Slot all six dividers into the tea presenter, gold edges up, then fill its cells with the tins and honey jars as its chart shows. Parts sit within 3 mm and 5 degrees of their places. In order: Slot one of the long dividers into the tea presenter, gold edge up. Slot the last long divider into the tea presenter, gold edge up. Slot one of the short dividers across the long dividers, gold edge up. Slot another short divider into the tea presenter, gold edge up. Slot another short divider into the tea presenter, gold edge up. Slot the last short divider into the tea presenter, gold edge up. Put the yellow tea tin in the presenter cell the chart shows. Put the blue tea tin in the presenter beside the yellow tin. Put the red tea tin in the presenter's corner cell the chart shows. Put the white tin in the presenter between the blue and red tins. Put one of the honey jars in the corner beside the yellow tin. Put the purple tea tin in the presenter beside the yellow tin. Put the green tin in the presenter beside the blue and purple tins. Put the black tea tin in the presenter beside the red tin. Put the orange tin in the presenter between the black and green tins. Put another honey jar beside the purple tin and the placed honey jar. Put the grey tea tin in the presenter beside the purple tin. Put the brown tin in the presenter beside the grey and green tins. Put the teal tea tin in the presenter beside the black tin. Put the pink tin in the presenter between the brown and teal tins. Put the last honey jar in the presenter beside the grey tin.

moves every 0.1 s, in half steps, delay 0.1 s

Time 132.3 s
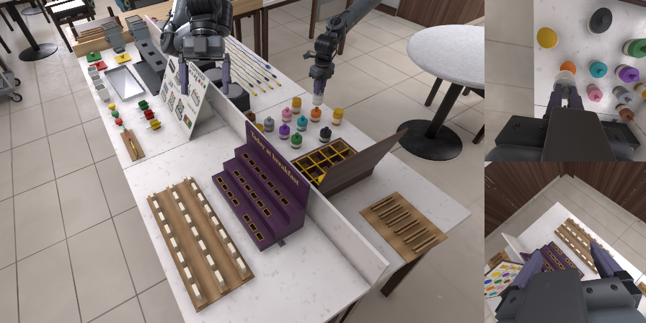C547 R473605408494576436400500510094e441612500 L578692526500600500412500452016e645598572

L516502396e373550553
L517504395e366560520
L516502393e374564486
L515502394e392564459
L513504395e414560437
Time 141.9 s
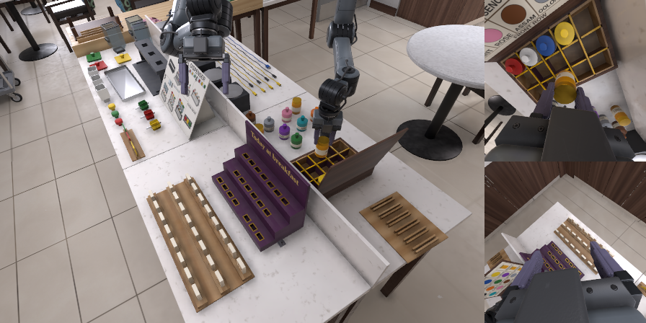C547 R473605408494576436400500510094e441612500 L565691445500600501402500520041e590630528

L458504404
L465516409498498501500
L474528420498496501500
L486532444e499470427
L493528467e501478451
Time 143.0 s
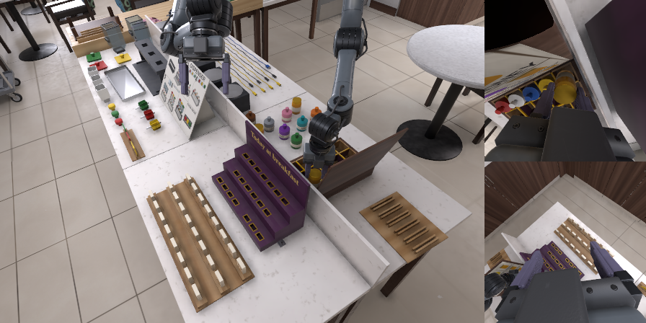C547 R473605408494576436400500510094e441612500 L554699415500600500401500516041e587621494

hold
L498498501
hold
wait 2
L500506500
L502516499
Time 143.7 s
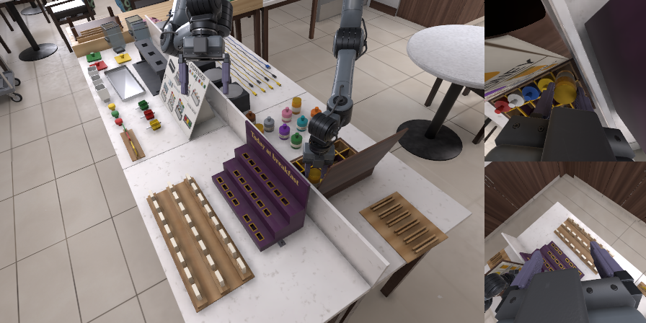C547 R473605408494576436400500510094e441612500 L554699415500600500401500516041e587621494

L502528499
L502536499
L500540500
L500538500
L500530500
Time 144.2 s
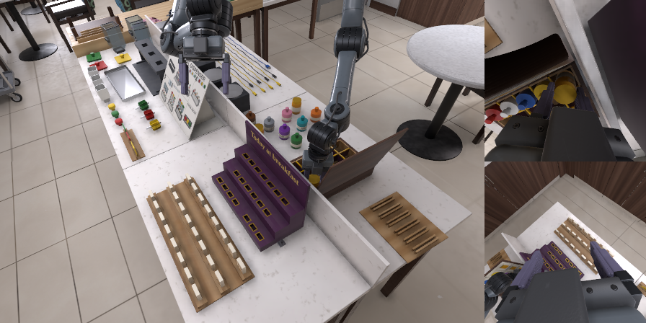C547 R473605408494576436400500510094e441612500 L554708415500600500401500516041e587619491

L500518500
L500508500
hold
hold
L500500500500500500518
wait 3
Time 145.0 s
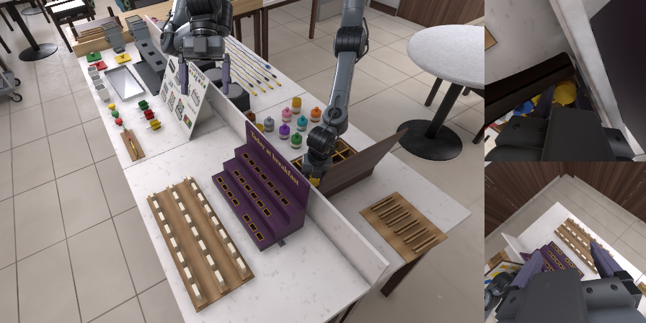C547 R473605408494576436400500510094e441612500 L554711415500600500401500516041e586618489

L500498500
L499494503
L498480508
L496468521
L492466546500502500500
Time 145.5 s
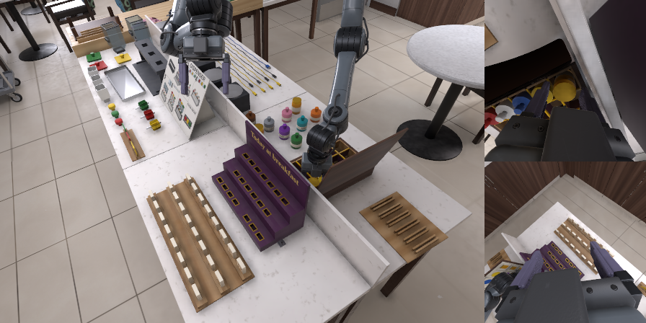C547 R473605408494576436400500510094e441612500 L553708416500600500401500516059e587620493

L488472574500504500500
L484484595500504500500
L482496603500504500500
L479502607502504499500
L477502608502506499500
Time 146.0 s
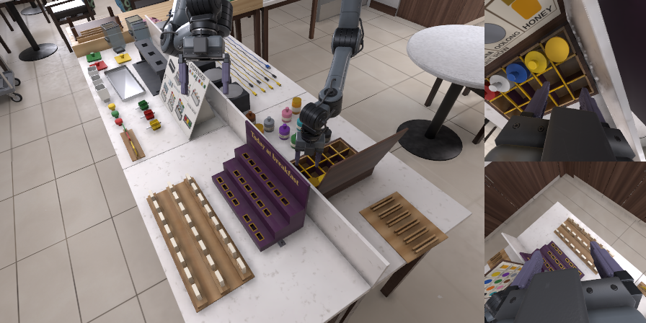C547 R473605408494576436400500509094e441612500 L550703436500600499402500519059e591628513

L479504607501506502500
L480506609501504502500
L479504607500504500500
L478504605500506500500
L481506606
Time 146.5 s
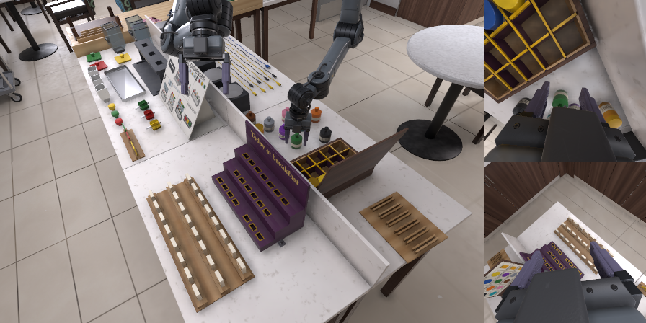C547 R473605408494576436400500510094e441612500 L543704469500600499403500524059e602629536

L481508606502504499500
L480510600502506499500
L481512590
L486516568501502502500
L493518543501502502500
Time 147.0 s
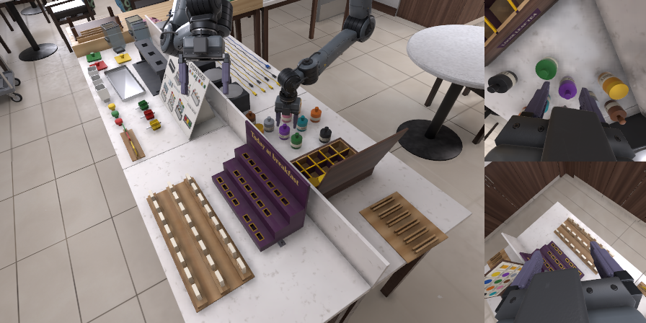C547 R473605408494576436400500510094e441612500 L538706494500600500404500528059e611627540

L498512520500502500500
hold
hold
L499500498
hold
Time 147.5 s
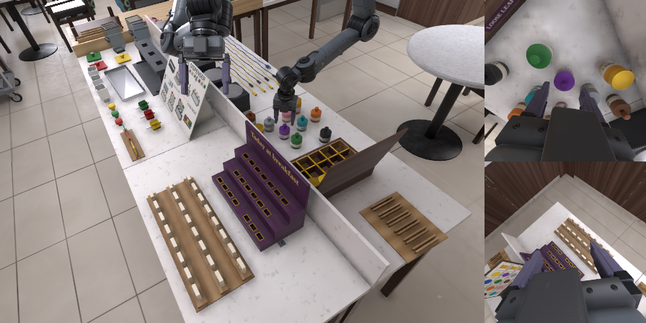C547 R473605408494576436400500510094e441612500 L537709499500600500404500529059e613627539

hold
L500520500500500500460
L502536499500500500460e498502480
L503530498500500500460
L503518498
L499508503500500500460
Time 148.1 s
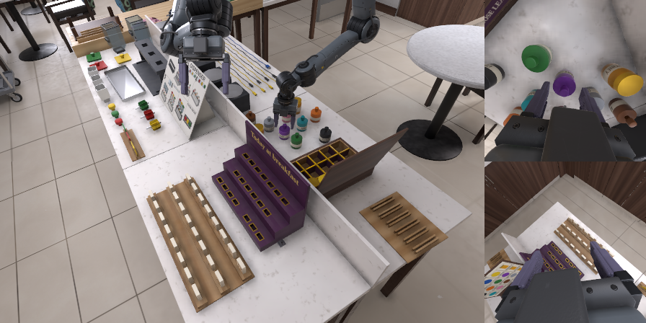C547 R473605408494576436400500510094e441612500 L538715499500600500404500529048e613627537

L498502501500500500460
hold
hold
hold
L500498500
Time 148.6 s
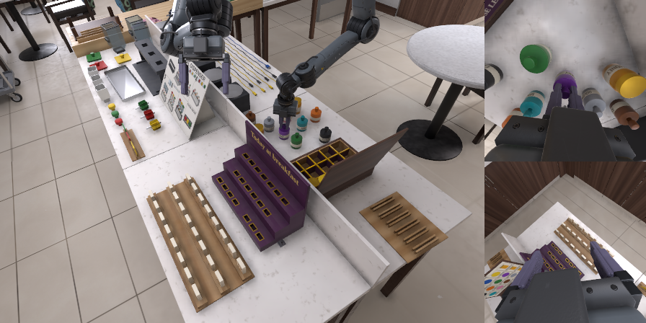C547 R473605408494576436400500510094e441612500 L537715499500600500404500529016e613627536

L500496500
L502492499
L500478496500498500500
L499462491500496500500
L496442477500490500500
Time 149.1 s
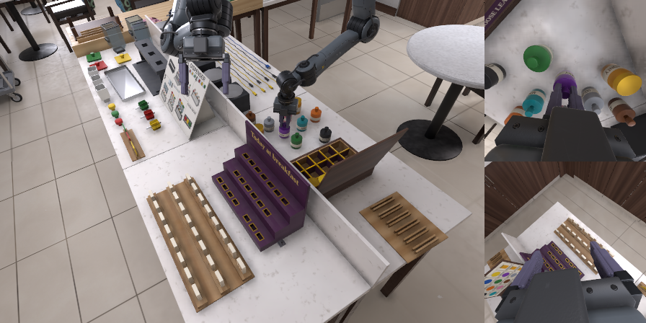C547 R473605408494576436400500510094e441612500 L537712499500600500404500528016e613627537

L496430461500484500500
L499432443500478500500
L507442429500474500500
L519464417499472498500
L528486409499470498500
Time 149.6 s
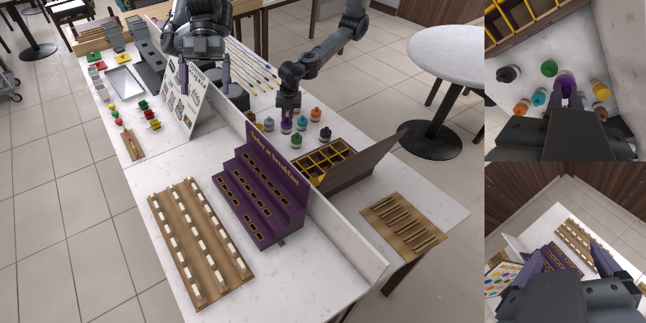C547 R473605408494576436400500510094e441612500 L539695482500600500400500506016e604628544

L535498405500468500500
L538502406500468500500
L541500407499468498500
L542494406499468498500
L542492406500470500500
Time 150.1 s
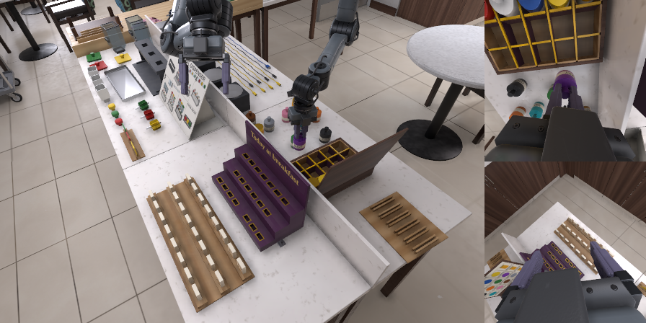C547 R473605408494576436400500510094e441612500 L549694459500600501402500479016e595630537

L539496408498470501500
L537506416497472499500
L531518431499476498500
L521526453500484500500
L510528473500492500500
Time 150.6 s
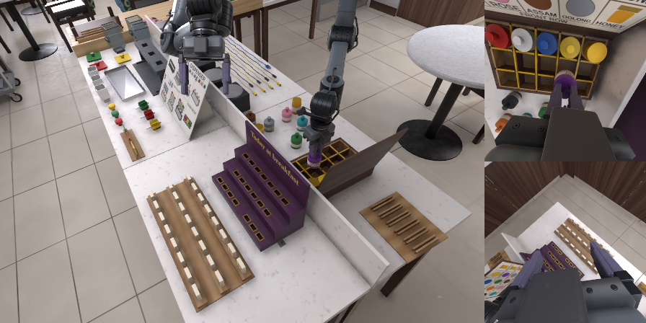C547 R473605408494576435400500510094e441612500 L559697436500600500411500454016e589629520

L506518490
hold
hold
hold
L500508500
L500516500
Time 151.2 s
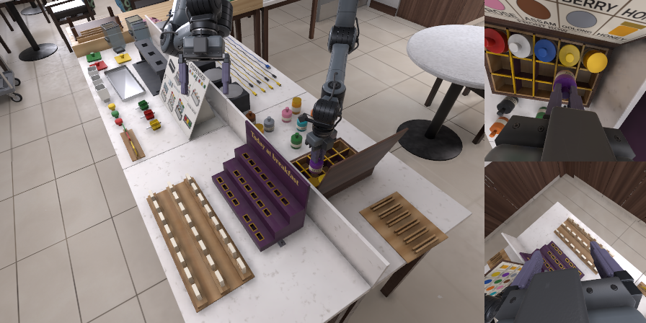C547 R473605408494576436400500510094e441612500 L560699434500600500412500453016e589629518

L500526500
L499536498
L499542498
L500540500
L501530502
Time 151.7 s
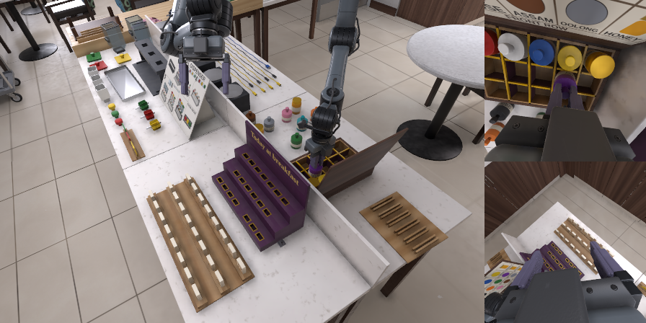C547 R473605408494576436400500510094e441612500 L560708434500600501412500453016e589628516

L500518500
L499508498
hold
hold
L500500500498498501540
L500500500500498500540
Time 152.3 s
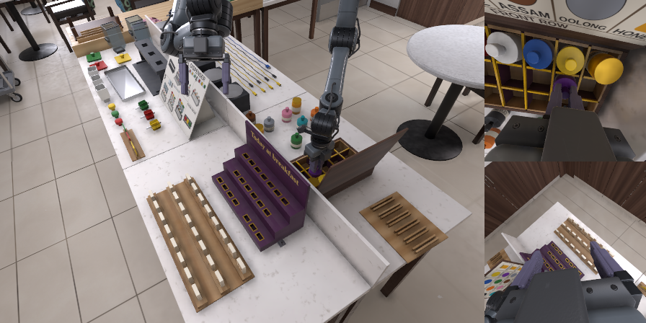C547 R473605408494576436400500510094e441612500 L560712434500600500412500453016e589628515

L500500500500500500540
L500498500500500500540
L501498502500500500534
L499494503
L497482511
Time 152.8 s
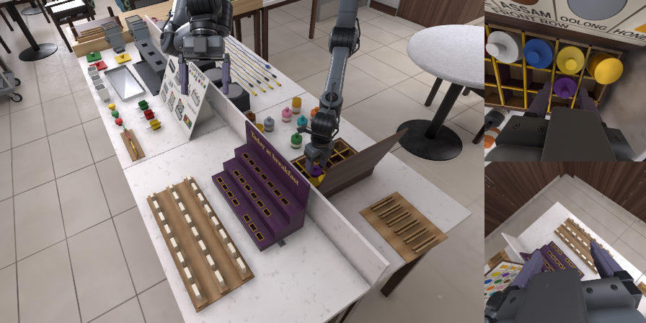C547 R473605408494576436400500510094e441612500 L560712434500600500412500452060e589628515

L494472525
L487474554
L484478579
L480488597
L479496603
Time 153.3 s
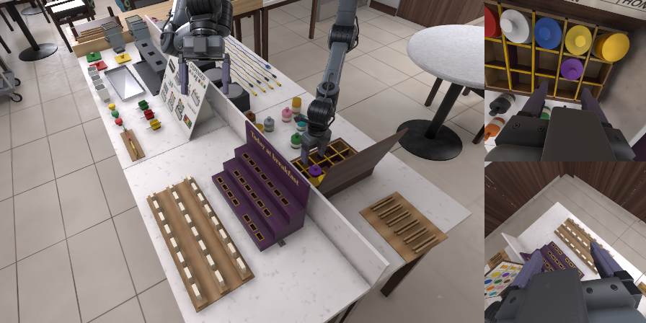C547 R473605408494576436400500510094e441612500 L557706445500600500412500452066e591630527

L476500606
L478504605
L479508598
L480510588e543490535
L485514566
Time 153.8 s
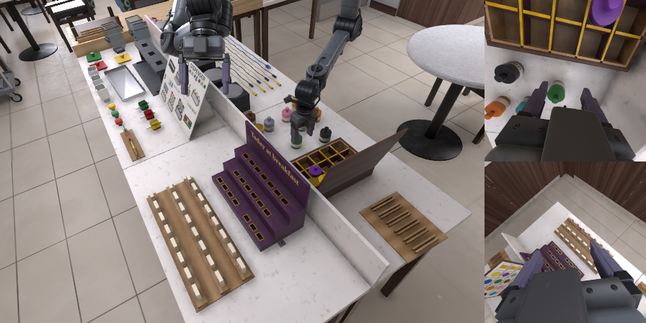C547 R473605408494576436400500510094e441612500 L551706474500600500412500452066e601628545

L492516542
L495512519
L499504505
hold
hold
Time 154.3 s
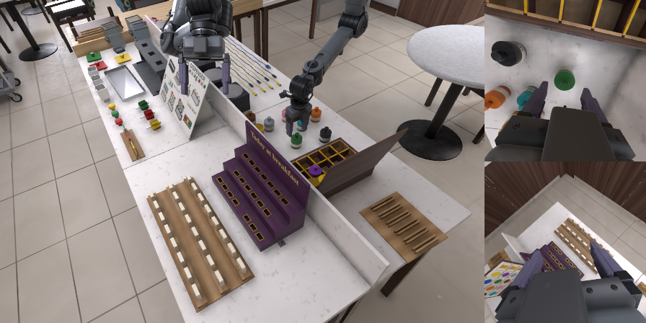C547 R473605408494576436400500510094e441612500 L548709484500600500412500452066e606627548

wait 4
L502500499
hold
hold
hold
L500520500500500500460
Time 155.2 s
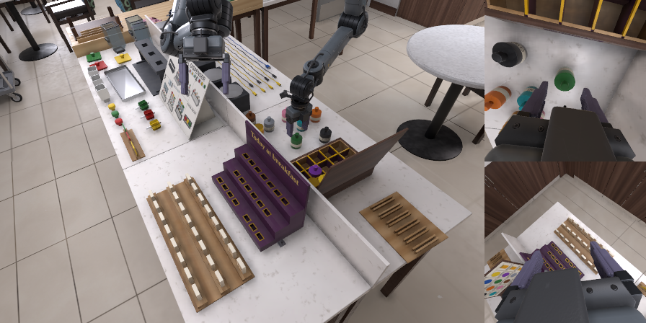C547 R473605408494576436400500510094e441612500 L549709484500600500412500452066e606627548

L502538499500500500460
L502532499500500500460
L500516500
L501508502
L500502500500500500460
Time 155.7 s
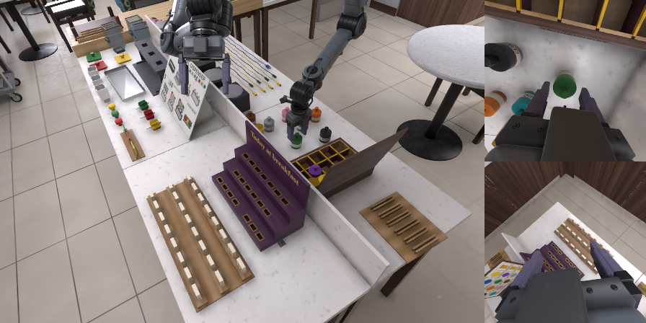C547 R473605408494576436400500510094e441612500 L549715484500600500412500452052e605628547

L500500500500500500460
L500500500500500500470
L500500500
hold
L500496500
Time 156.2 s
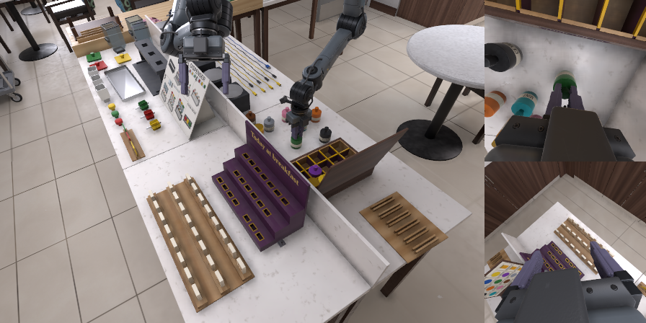C547 R473605408494576436400500510094e441612500 L549715484500600500412500452016e605628547

L500492500
L504480495
L507466489
L514452473
L522442455
